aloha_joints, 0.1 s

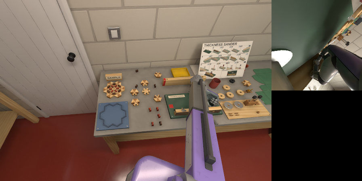R joints 2 73 269 -58 -112 17, 621 -174 46, -93 -33 -17, 37 -85 -38, 0, tips 19 33 104, 18 63 104, 7 33 70, -8 28 64, -17 31 56. Torso joints 699. Base. Camera 28 195 831, 57 20 -80, 33 -94 0
[0.029, 1.270, 0.269, -1.009, -1.947, 0.303, 0.00, 0.019, 0.033, 0.104, 0.018, 0.063, 0.104, 0.007, 0.033, 0.070, -0.008, 0.028, 0.064, -0.017, 0.031, 0.056, 0.699, 0.000, 0.000, 0.000]

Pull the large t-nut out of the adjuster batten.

[0.030, 1.269, 0.268, -1.009, -1.947, 0.302, 0.00, 0.018, 0.036, 0.102, 0.019, 0.056, 0.101, 0.007, 0.033, 0.070, -0.008, 0.029, 0.063, -0.016, 0.031, 0.057, 0.699, 0.000, 0.000, 0.000]
